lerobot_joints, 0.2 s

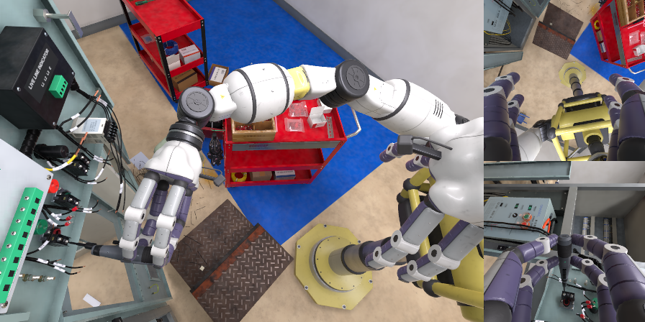R joints 111 4 -108 38 7 54 103, 943 203 1408, 10 98 -19, -4 19 98, 23, tips 29 -24 234, 29 25 234, -29 25 234, -29 -25 234. L joints 157 15 -111 79 -27 105 -44, 462 70 1502, 0 0 -100, -25 -97 0, 202, tips 29 117 235, 29 -117 235, -29 -117 235, -29 117 235. Torso joints 611. Camera 783 249 1960, -1 -46 -89, -99 -12 7
{"right_j1.pos": 110.9, "right_j2.pos": 3.6, "right_j3.pos": -107.8, "right_j4.pos": 38.3, "right_j5.pos": 7.0, "right_j6.pos": 54.0, "right_j7.pos": 103.2, "right_grip.pos": 11, "right_thumb_x.pos": 29.5, "right_thumb_y.pos": -23.9, "right_thumb_z.pos": 233.6, "right_index_x.pos": 29.5, "right_index_y.pos": 24.9, "right_index_z.pos": 233.8, "right_middle_x.pos": -29.5, "right_middle_y.pos": 25.0, "right_middle_z.pos": 234.0, "right_ring_x.pos": -29.5, "right_ring_y.pos": -24.7, "right_ring_z.pos": 233.8, "left_j1.pos": 157.3, "left_j2.pos": 14.5, "left_j3.pos": -110.6, "left_j4.pos": 78.7, "left_j5.pos": -27.2, "left_j6.pos": 104.6, "left_j7.pos": -44.0, "left_grip.pos": 100, "left_thumb_x.pos": 29.5, "left_thumb_y.pos": 116.8, "left_thumb_z.pos": 234.6, "left_index_x.pos": 29.5, "left_index_y.pos": -116.7, "left_index_z.pos": 234.6, "left_middle_x.pos": -29.5, "left_middle_y.pos": -116.7, "left_middle_z.pos": 234.6, "left_ring_x.pos": -29.5, "left_ring_y.pos": 116.8, "left_ring_z.pos": 234.5, "t1.pos": 611.4}

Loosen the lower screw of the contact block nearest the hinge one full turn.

{"right_j1.pos": 106.3, "right_j2.pos": 6.3, "right_j3.pos": -101.9, "right_j4.pos": 42.4, "right_j5.pos": 11.7, "right_j6.pos": 50.1, "right_j7.pos": 96.6, "right_grip.pos": 4, "right_thumb_x.pos": 29.2, "right_thumb_y.pos": -1.9, "right_thumb_z.pos": 223.7, "right_index_x.pos": 30.5, "right_index_y.pos": -6.1, "right_index_z.pos": 220.8, "right_middle_x.pos": -29.5, "right_middle_y.pos": -6.9, "right_middle_z.pos": 220.1, "right_ring_x.pos": -29.5, "right_ring_y.pos": 6.4, "right_ring_z.pos": 220.8, "left_j1.pos": 157.3, "left_j2.pos": 14.4, "left_j3.pos": -110.6, "left_j4.pos": 78.6, "left_j5.pos": -27.2, "left_j6.pos": 104.7, "left_j7.pos": -44.0, "left_grip.pos": 100, "left_thumb_x.pos": 29.5, "left_thumb_y.pos": 116.8, "left_thumb_z.pos": 234.6, "left_index_x.pos": 29.5, "left_index_y.pos": -116.7, "left_index_z.pos": 234.6, "left_middle_x.pos": -29.5, "left_middle_y.pos": -116.7, "left_middle_z.pos": 234.6, "left_ring_x.pos": -29.5, "left_ring_y.pos": 116.8, "left_ring_z.pos": 234.5, "t1.pos": 611.1}
